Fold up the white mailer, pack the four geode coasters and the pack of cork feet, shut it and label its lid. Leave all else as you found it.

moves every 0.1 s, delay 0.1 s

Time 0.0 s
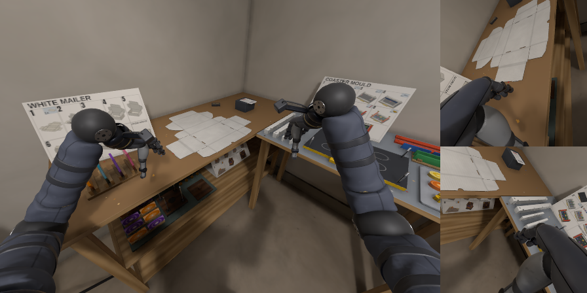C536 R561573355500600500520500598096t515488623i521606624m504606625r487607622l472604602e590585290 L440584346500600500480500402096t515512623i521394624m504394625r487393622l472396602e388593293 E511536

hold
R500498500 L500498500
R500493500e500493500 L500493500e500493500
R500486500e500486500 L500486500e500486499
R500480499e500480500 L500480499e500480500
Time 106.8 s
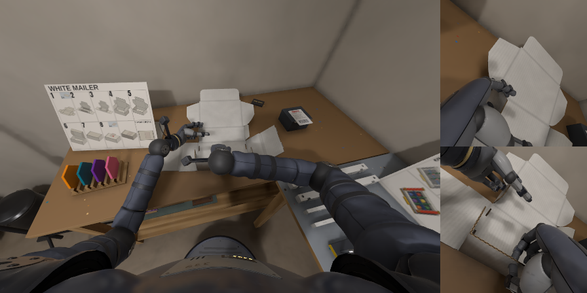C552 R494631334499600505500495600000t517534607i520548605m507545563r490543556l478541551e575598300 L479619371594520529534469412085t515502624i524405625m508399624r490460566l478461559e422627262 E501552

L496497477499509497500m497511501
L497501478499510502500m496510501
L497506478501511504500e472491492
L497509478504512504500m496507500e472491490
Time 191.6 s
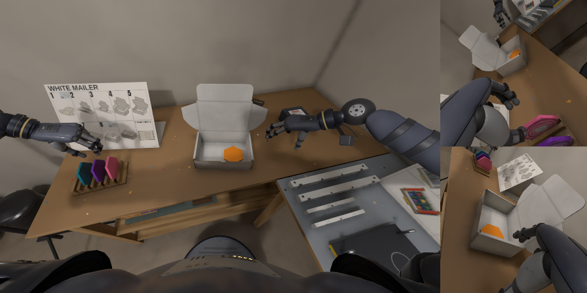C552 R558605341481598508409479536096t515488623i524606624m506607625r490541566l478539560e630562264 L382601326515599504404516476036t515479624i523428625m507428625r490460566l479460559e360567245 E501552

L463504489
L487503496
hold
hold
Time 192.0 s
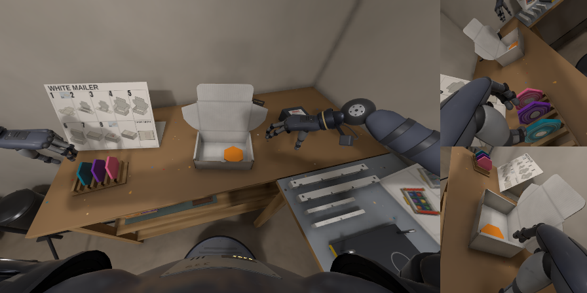C552 R558605341481598508409480536096t515488623i524606624m506607625r490541566l478539560e631562264 L366603321514599504405515473036t515479624i523428625m507428625r490460566l479460559e361567243 E501552

L500513499t500497500i500504500m500504500e500502499
L499527499t500496500m500505500e502508498
L498533499500499500500t500496500i500504500m500505500e503513499
L499531500t500496500i500503500e503512500
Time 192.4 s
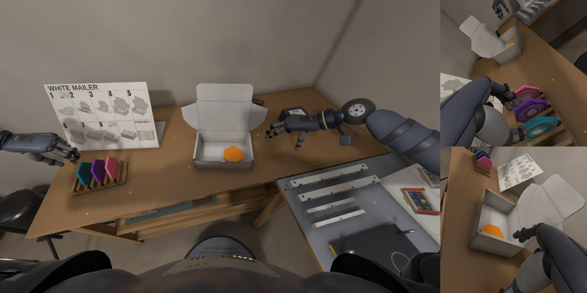C552 R558605341481598508409479536096t515488623i524606624m506607625r490541566l478539560e630562264 L365608321513599504405514473031t515477624i523431625m507431625r490460566l479460559e361568243 E501552

L500531499
L500527500
L500517500t500496499i500502499m499503499
Lt500501500i500499500m499500500
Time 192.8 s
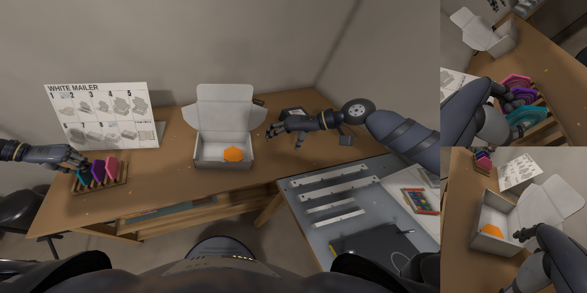C552 R558605341481598508409479536096t515488623i524606624m506607625r490541566l478539560e630562264 L365622321513599504405514472025t515473624i523434625m507433625r490460566l479460559e362574243 E501552

Lt500496499i500502500m500502499r500500499
Lt501492498i500504499m500504499r500500497l500500498
Lt501490498i499505499m500505499
L500500500t500504501i500498501m500497501r500500501l500501501
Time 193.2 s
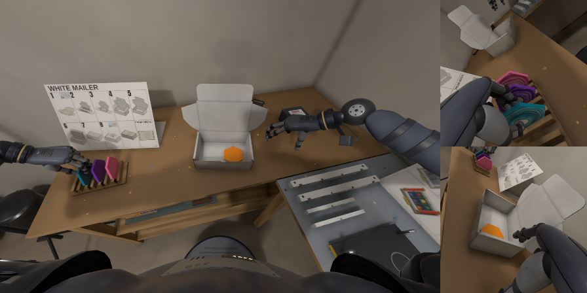C552 R558605341481598508409480536096t515488623i524606624m506607625r490541566l478539560e630562264 L365623321513599504405514472018t515468623i523436625m506436624r490460565l479460559e362574243 E501552

Lt499503502i501501501m500502501
Lt499502502i501502501
Lt500497501i500505500
Lt500496500i500505500m500504500
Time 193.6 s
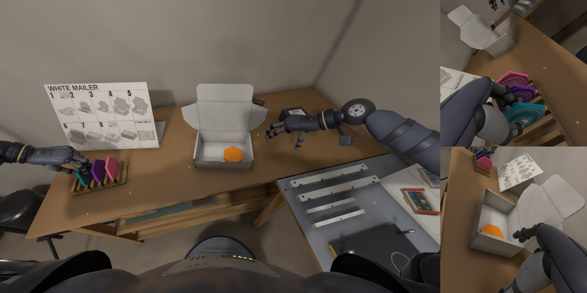C552 R558605341481598508409480536096t515488623i524606624m506607625r490541566l478539560e630562264 L365623321513599504405514472015t515468624i524438625m506439625r490460566l478461559e362574243 E501552

Lt500495500i500505500m500504500
Lt500495500i500505500m500504500
Lt500496500i500505500m500505500
Lt500497499i499502499m500501499
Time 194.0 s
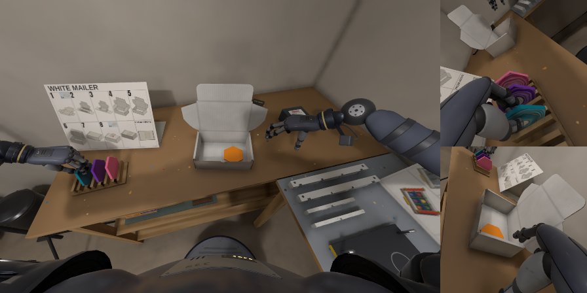C552 R558605341481598508409480536096t515488623i524606624m506607625r490541566l478539560e630562264 L365623321513599504405514472006t515464625i524443626m506443625r490460566l478461560e362574243 E501552

Lt501490496i499504498m500503498r500499498l500499498
Lt501483494i498507497m500506497r500500497l501500497
Lt502483494i498508497m500507497r500500497l501499497
Li498509497m499508496r500500497l501499497
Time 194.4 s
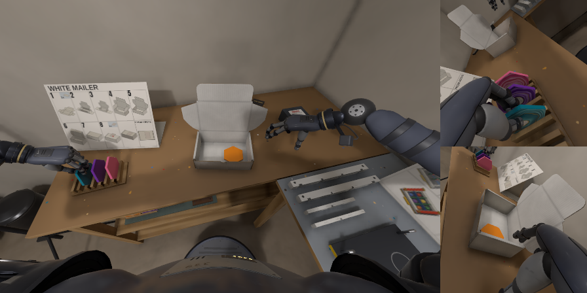C552 R558605341481598508409480536096t515488623i524606624m506607625r490541566l478539560e630562264 L365623321513599504405514472004t515462624i524444625m506443625r490460564l479461558e362574243 E501552

Lr500500497
Lr500500497l500500498
Lr500500497l500500498
hold
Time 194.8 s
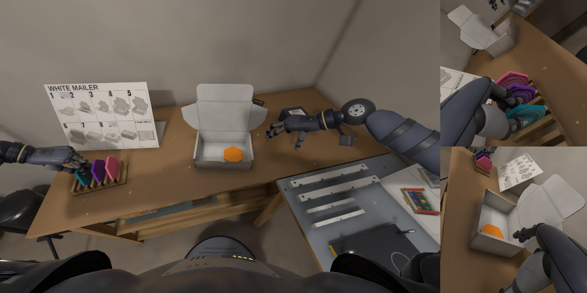C552 R558605341481598508409480536096t515488623i524606624m506607625r490541566l478539560e630562264 L365623321513599504405514472003t515462624i524444626m506444625r490460559l479460554e362574243 E501552

Lr500499498l500499498e503510501
Le506517503
L500493500
L500480500r500499498l500499499
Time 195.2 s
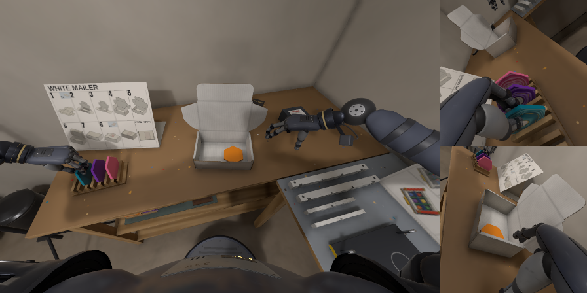C552 R558605341481598508409480536096t515488623i524606624m506607625r490541566l478539560e630562264 L365622321513599504405514472003t515462624i524444626m506444625r490459558l478459552e364578244 E501552

L501466500
L501456499e493480499
L500453499t501484494r499498499e493477500
L500454500
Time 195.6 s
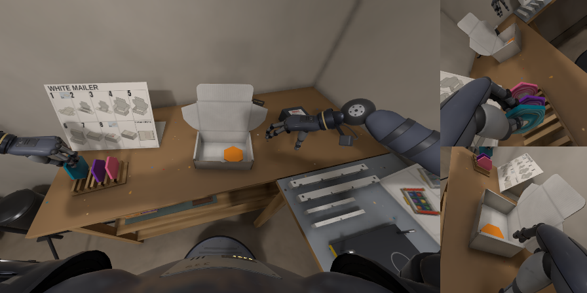C552 R558605341481598508409480536096t515488623i524606624m506607625r490541566l478539560e630562264 L365607321513599504405514472003t515462624i524444626m506444625r490458556l478458551e362573243 E501552

L507462502
L520474505500501499500
L537486510500503499500
L551494514500504499500e499494506
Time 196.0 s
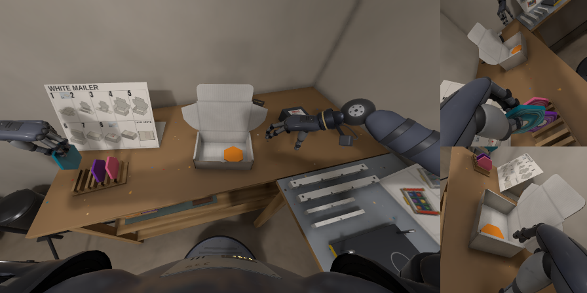C552 R558605341481598508409480536096t515488623i524606624m506607625r490541566l478539560e631562264 L371593322514599504405514473003t515462624i524444626m506444625r490457556l478458551e361567244 E501552

L559500516500504498500e500498509
L562501517500504497500e504511516
L563501518501504497500
L563501518501504498500
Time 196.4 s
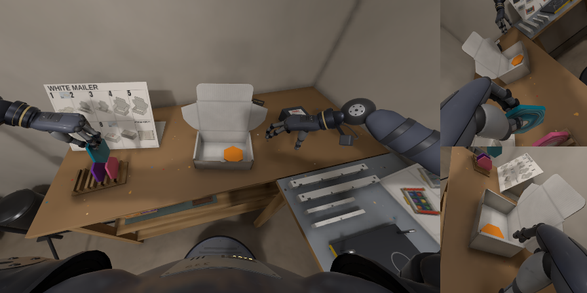C552 R558605341481598508409480536096t515488623i524606624m506607625r490541566l478539560e630562264 L396593329516599502403516479003t515462624i524444626m506444625r490457556l478458551e361567249 E501552

L563502517501504498500
L563501518501504498500
L563501518501504498500
L563500517501504498500
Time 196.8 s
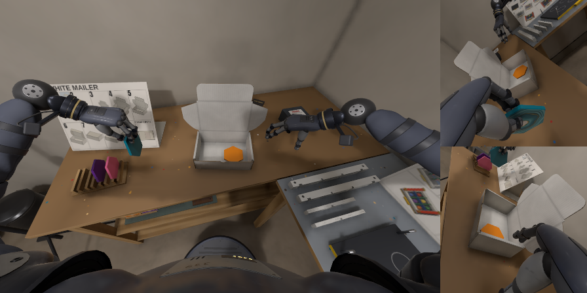C552 R558605341481598508409480536096t515488623i524606624m506607625r490541566l478539560e630562264 L427594337518598502403518486003t515462624i524444626m506444625r490457556l478458551e370581268 E501552

L563500517501504498500
L562501517501504498500
L562501517501504498500
L562501517501503498500
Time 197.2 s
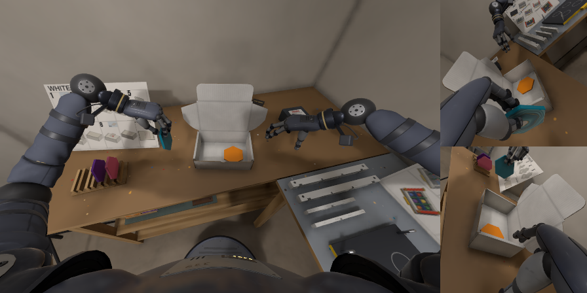C552 R558605341481598508409480536096t515488623i524606624m506607625r490541566l478539560e630562264 L450594343520598501402520492003t515462624i524444626m506444625r490457556l478458551e380586281 E501552

L562501517501503497500
L561502516501504497500
L559507514500504496500
L556515511500503495500
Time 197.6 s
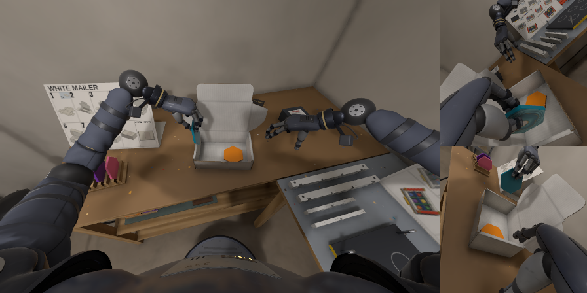C552 R558605341481598508409480536096t515488623i524606624m506607625r490541566l478539560e630562264 L480595350524597500403524498003t515462624i524444626m506444625r490457556l478458551e402591298 E501552

L552524507501503492500
L548533503501502489500
L545541500501502487500
L543545499501502486500
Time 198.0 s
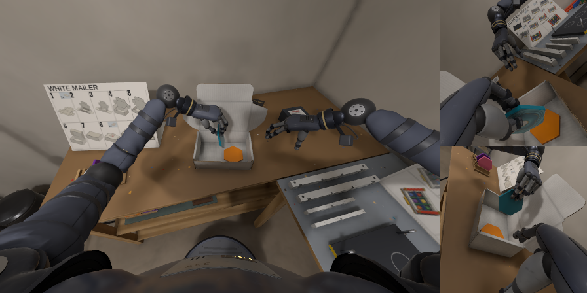C552 R558605341481598508409480536096t515488623i524606624m506607625r490541566l478539560e630562264 L500606352535593499407536502003t515462624i524444626m506444625r490457556l478458551e413597300 E501552

L533537498500501489500
L516519499
L503505500
hold
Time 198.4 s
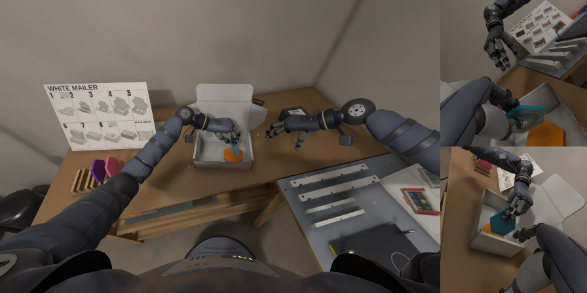C552 R558605341481598508409479536096t515488623i524606624m506607625r490541566l478539560e630562264 L512618351546589498411546503003t515462624i524444626m506444625r490457556l478458551e422606296 E501552

hold
hold
L501507500500500496500
L503513500500500494500
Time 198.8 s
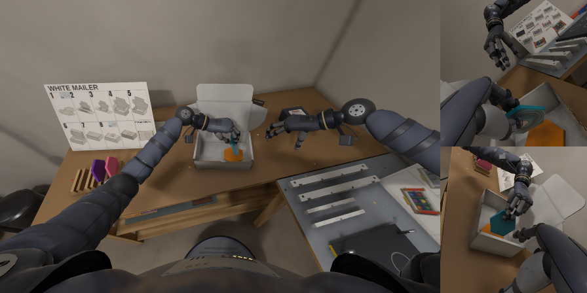C552 R558605341481598508409479536096t515488623i524606624m506607625r490541566l478539560e630562264 L512619351548588498413548503003t515462624i524444626m506444625r490457556l478458551e423607295 E501552

L503516499500500493500
L502515499500500493500
L498513500500500497500
L493509500
